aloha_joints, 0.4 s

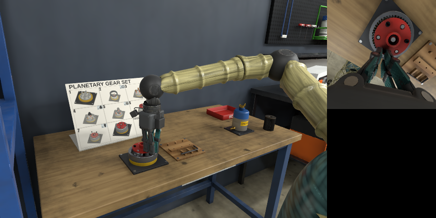R joints 120 30 69 106 -67 -79 -128, 691 -29 79, 1 0 -100, 28 -96 0, 9. Torso joints 470. Base. Camera 66 376 473, 77 -56 -31, -58 -81 3
[2.095, 0.530, 1.196, 1.842, -1.164, -1.372, -2.236, 0.08, 0.470, 0.000, 0.000, 0.000]

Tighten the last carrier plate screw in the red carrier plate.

[2.178, 0.466, 1.090, 1.822, -1.079, -1.287, -1.433, 0.00, 0.469, 0.000, 0.000, 0.000]
